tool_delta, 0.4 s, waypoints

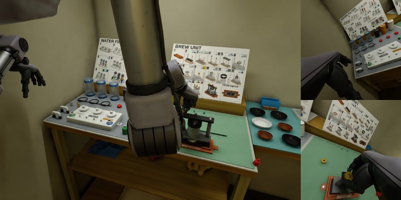R 133 413 687, -1 100 0, 71 1 71, 19, tips 15 31 123, 22 67 125, 5 64 124, -12 43 56, -28 40 51. L -480 333 723, 0 100 0, -3 0 -100, 96, tips 15 12 123, 26 -105 124, 5 -106 125, -16 -106 122, -40 -102 103. Base. Camera 569, 0 47 88, 100 -1 0

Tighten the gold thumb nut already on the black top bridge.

R502502500499500594485t503511497i499493498m500497499r500500500l500500500 L500499500 B500500500
